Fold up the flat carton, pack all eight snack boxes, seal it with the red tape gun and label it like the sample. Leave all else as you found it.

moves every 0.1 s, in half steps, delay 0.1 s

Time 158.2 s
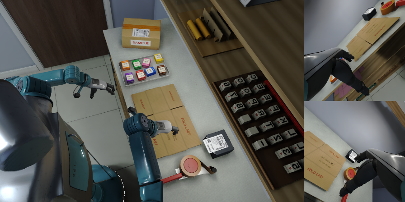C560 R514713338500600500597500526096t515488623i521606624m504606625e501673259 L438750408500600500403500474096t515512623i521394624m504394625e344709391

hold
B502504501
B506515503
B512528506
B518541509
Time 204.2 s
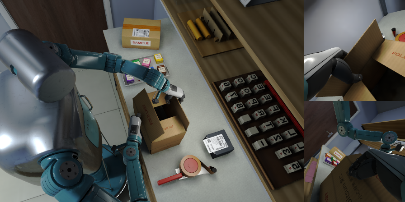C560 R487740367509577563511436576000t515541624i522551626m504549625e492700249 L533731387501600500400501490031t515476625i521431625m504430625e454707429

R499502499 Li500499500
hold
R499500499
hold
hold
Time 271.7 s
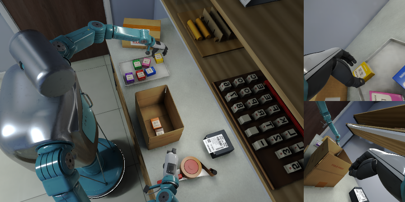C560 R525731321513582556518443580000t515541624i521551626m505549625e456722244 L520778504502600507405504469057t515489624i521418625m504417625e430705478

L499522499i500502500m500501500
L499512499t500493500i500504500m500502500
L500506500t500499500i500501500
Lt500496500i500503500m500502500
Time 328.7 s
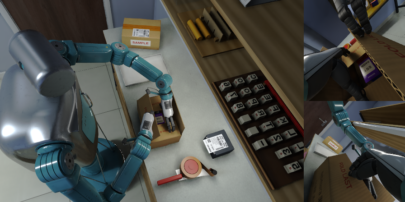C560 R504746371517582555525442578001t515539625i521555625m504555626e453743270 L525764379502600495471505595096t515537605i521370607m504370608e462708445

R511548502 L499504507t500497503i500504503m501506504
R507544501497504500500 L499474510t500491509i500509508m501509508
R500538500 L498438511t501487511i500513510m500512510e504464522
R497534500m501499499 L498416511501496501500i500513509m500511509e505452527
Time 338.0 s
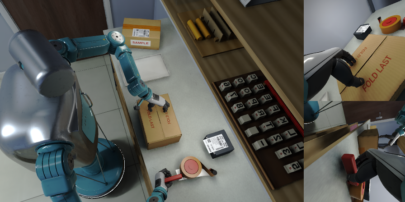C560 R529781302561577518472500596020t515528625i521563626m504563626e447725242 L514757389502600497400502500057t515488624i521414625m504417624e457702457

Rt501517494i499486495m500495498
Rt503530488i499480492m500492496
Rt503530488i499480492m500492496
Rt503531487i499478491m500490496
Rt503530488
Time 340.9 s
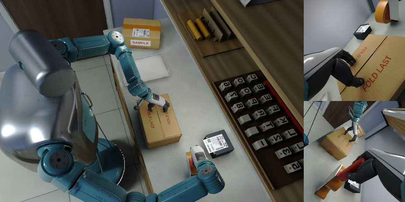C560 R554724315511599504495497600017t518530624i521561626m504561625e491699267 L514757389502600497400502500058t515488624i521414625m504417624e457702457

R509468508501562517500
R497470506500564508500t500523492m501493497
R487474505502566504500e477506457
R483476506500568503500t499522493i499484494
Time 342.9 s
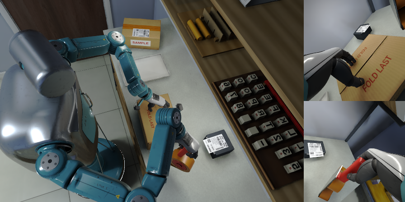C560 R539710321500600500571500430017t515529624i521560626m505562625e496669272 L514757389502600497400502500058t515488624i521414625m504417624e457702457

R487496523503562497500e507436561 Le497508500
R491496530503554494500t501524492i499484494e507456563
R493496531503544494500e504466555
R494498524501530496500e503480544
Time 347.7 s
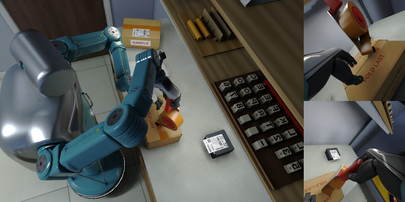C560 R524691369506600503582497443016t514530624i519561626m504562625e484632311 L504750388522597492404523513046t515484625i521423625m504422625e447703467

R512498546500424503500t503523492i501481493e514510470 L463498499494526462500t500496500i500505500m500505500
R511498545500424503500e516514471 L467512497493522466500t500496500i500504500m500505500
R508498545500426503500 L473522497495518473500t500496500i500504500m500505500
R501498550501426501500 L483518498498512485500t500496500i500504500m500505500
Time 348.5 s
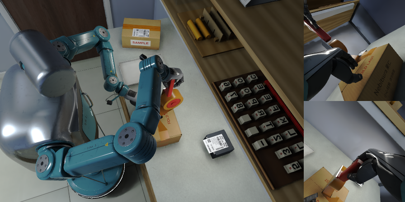C560 R523691391498600505588499548017t515530624i522561626m504562625e491642304 L496752387548586480419552529024t515474625i521434625m504435625e433710474

R453496579508426497500e517540523 Lt500495500i500504500m500505500
R455498578508426497500e516546533 Lt500495500i500504500m500505500
R457498577508424497500e513552545 Lt500495500i500504500m500505500
R454498577508424494500t503523492e508554559 Lt500495500i500504500m500505500
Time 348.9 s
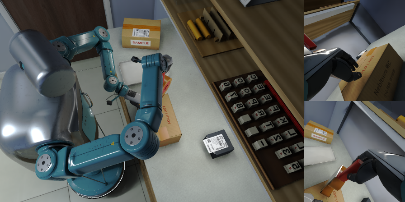C560 R513691408497600509550494586017t515529624i522560626m504562625e495651311 L497752387548586480420552529013t516468625i521439625m504441625e433710474

R454498577508424494500e499556575 L500502500t500495500i500504500m500505500
R455500578507424495500e483548590 L500516500t499495500i500505500m500505500
R457508574507428495500e469536599 L500530500t499495500i500505500m500505500
R465534560507442495500e468534582 L499530499t500495500i500505500
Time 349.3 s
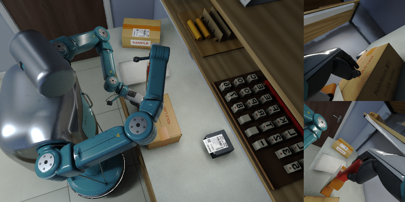C560 R503691424493599511498489599017t515530624i522560626m504562625e491661330 L497754387548586480419552529002t515462625i521444625m504447625e433711473

R476564541506460497500e477542558 L496526499t500495500i500505500
R491576519504480498500e494542524 L493522496t501487496i500508497m500505498
R500566503 L493524496t504476488i499518491m500510495
R503538497 L496520496t506467480i498526486m501514492
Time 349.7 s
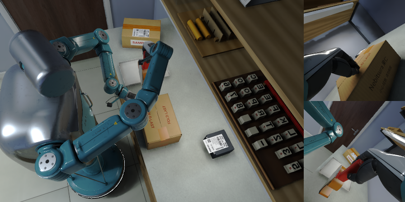C560 R499704432492599512473486595017t515530624i522560626m504562625e489669337 L496757387549585480420553529000t514453623i521446626m504448626e432713473

R501514499500500500500
R503498500 Lt507474486i501523489m502513493
Lt506479489i500518491m503511495
Lt505484492i499514493m501509496
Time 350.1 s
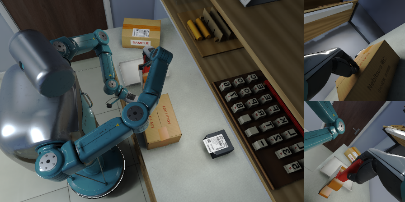C560 R499708432492599512473486595017t515530624i522560626m504562625e489670337 L496758387549585480420553529000t514451622i522448625m506449625e432713472

Lt502489495i498512495m497508497
R503496497t504522493i498482493 Lt501494497i499510496m498506497
R501496499 Lt501499500i498506498m500505498
Lt502500500i499505498m500504498
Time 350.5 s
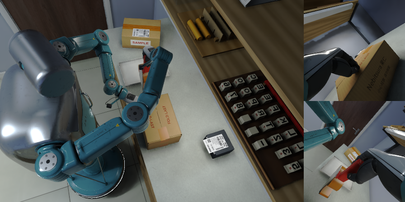C560 R499708431492599512473486595017t515530624i522560626m504562625e489670336 L495758386549585480420553529000t514451622i522446626m504448626e432714472

Lm500504499
hold
hold
R518494471480500495500 L499516504
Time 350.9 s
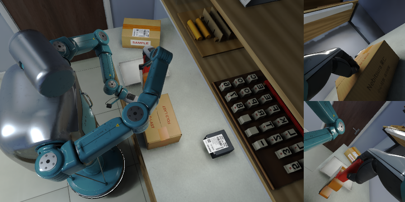C560 R499708431492599512473486595017t516530624i522560626m504562625e489670336 L495758386549585480420553529000t514451622i522445626m504448626e432714472

R533490443461500492500 L499518504
R535488432466500493500
R528492436479500497500t502521493i498484493m501494497
R524496444487500499500 L500518503
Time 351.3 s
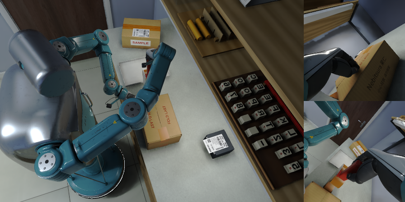C560 R505706420497600492473506596017t516528625i522559625m504560624e489665335 L495758386549585479421553529000t514451622i522445626m504448626e432714472

R518498457490500502500t502522493i499487495m501497499
R513498471t502523493i500485495m501495499
R508496483t503527490i500480492m500492497
R504496490496500499500t503529489i499477490m500490496
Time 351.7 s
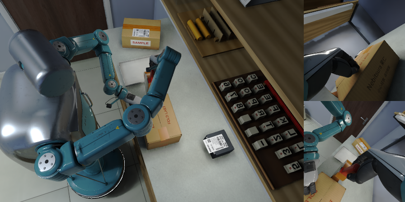C560 R508706412496599489473509596018t516529625i521562626m505563625e492665330 L495758386549585479421553529000t514451622i522445626m504448626e432714472

R503498494
Rt502528489
Rt502529489
R502500491494500500500
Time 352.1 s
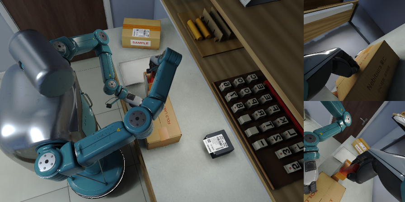C560 R508705412495599490473508596018t517529624i524561626m504563625e493665329 L495758386549585479421553529000t514451622i522445626m504448626e432714472

R510490466506500505500i496477490e518492457
R518480438519500509500
R522480423524500509500
R521486424524500509500i502478491
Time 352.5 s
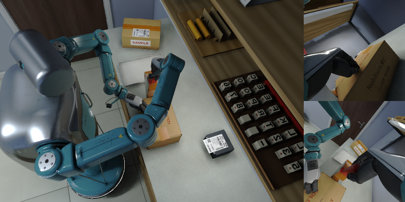C560 R510702404491600502473495596018t514529624i517562625m504562624e499667312 L495758386549585479421553529000t514451622i522445626m504448626e432714472

R517488443519500506500
R512484460510500504500t505530488i503477490m501489496
R509486470503500503500
R509490473501500501500
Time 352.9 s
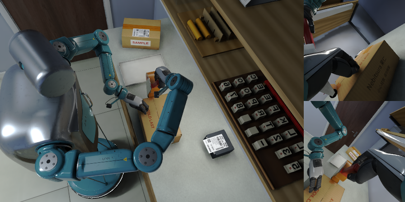C560 R512699394486598517474480594018t515529625i524560625m504563625e501671299 L495758386549585480421553529000t514451622i522445626m504448626e432714472

R512494460t503529489
R515498448e500494462
R516502441t504528489i491480491m500490496e496494453
R517502440497500500500
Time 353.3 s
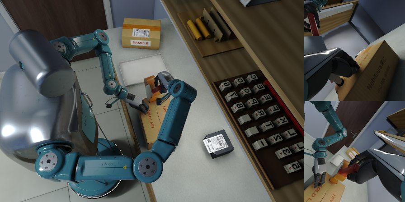C560 R515698385486597518474479594017t515528625i528558625m505563625e500671290 L495758386549585480421553529000t514451622i522445626m504448626e432714472

R518502438t505527490i494481492
R518504438t506528490i504482494m500494498
R518504438t505530489i504481493m500494498
R518502438i502479492
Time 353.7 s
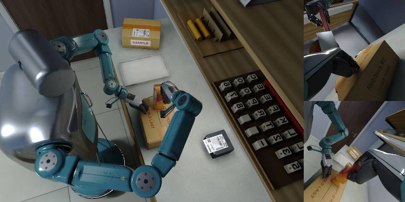C560 R518698372486597518474479594017t515528624i520561625m505560624e499673281 L495758386549585480421553529000t514451622i522445626m504448626e432714472

R518502438t504529489e491498462
R517502440496500499500t504527491i499480492e490496464
R517502437e487498461
R518502438t504526491i498481492e487500464
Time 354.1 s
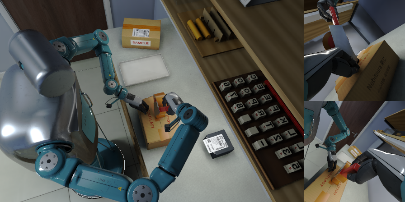C560 R521698359487597518474479594017t515528625i521560625m504561624e496673272 L495758386549585480421553529000t514451622i522445626m504448626e432714472

R518504438t504525492i500482493m500494498e489500468
R518502438i501483493e487502469
R518502438e489502474
R518502438t503524492m501495498e489502476
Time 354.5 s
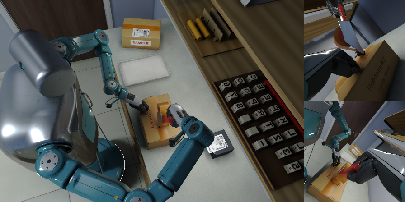C560 R525698345487597518474479594017t515528625i520560625m504561624e494674265 L495758386549585480421553529000t514451622i522445626m504448626e432714472

R518504438e489500476
R516502450i499482493e491496481
R501488501493500499500t503526491m500494498e503484506
R487474559487500499500t504528490i499481492 L499514504
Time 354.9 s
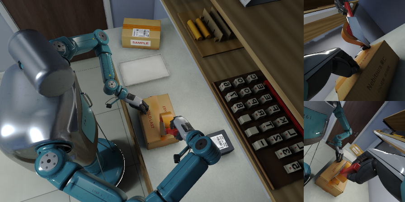C560 R528698334486598517474480594017t515528625i521560625m505561624e492673262 L495758386549585480421553529000t514451622i522445626m504448626e432714472

R478460599480498495500 L498494511500500506500
R478456596477500493500t504526491i499480492m500493497 L499470518
R491468527487500488500t503524492i498480492 L511456529503506506500
R508486450504500484500e484492458 L521460536506512508500t501497499i499507498m500503498
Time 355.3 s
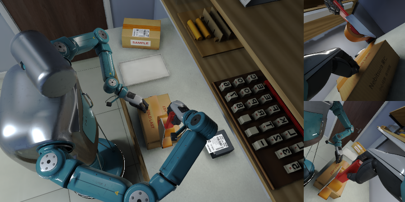C560 R524691351490599503473494596016t516530624i523561626m505562626e496666273 L495754389547586480419551530000t514453623i522446626m504450626e431709476

R524498403511500483500t503522492i497481492e470506424 L536474538509518514500t501495499
R531506398512500481500t503522492i498483493m500494497e465514422 L544488540509520517500t502494498i499508497m500503498
R540518417510500480500t503521493i499483493 L546494547509522517500t502493498i499508497m500503498
R552534437512498478500t503522493i499482493m500493497 L546496550509522517500t502493497i499509496m500504498e524422506
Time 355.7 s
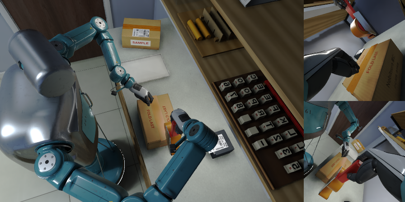C560 R529692333504600509472492596017t515530624i521561626m505562625e490669258 L503750397536591480420541543000t514453623i522447626m504450625e433694480

R564544453512498478500t504524492i499481492 L549492547509522517500t502495498i499507497m501503498e534406496
R570554461510500477500m500492497 L546494542509522517500t501502500i500503499m500501499e549394479
R571558470510500477500 L541496538508518515500i500502499
R571558473512500475500m500493497 L537494537508514512500m500501500
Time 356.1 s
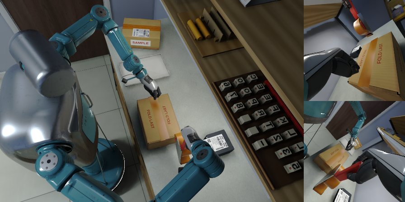C560 R544702324519597517470489595016t516530624i520561626m504561625e489675256 L512749407522596482424529559000t514454623i522446626m504450625e442673477

R567556474512500478500t502524491 L524494524506508508500
R561550475510500480500
R553542481509500481500t502523492 Lt500501500
R542532484506500484500 L497502500500500500500
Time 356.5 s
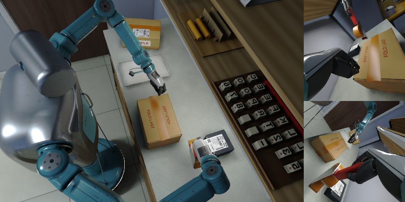C560 R558713318533591524468487594016t517530624i520561626m504561625e490682258 L516748411516597484426523563000t514454623i522446625m504450626e446664472

R525518490504500490500 Li500502500
hold
hold
R497496500t501523493i500482493
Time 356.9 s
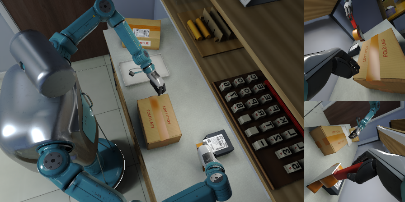C560 R563717317538589526467487593016t517530624i520561626m504561625e490684259 L516748411516597484426523563000t514455623i522447626m504450626e446665472

hold
hold
R499498501t501522493m500494497
R497498503t501521493i500483493
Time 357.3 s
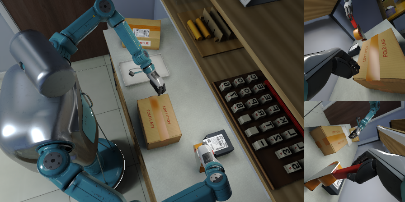C560 R563717317538589526467487594017t516529625i520560626m504561625e490684259 L516748411516597484426523563000t514455623i522447626m504450626e446665472

R497498503503500500500i501484494
Rt500520494m501494497
R499496499i500484494
Rt501519494
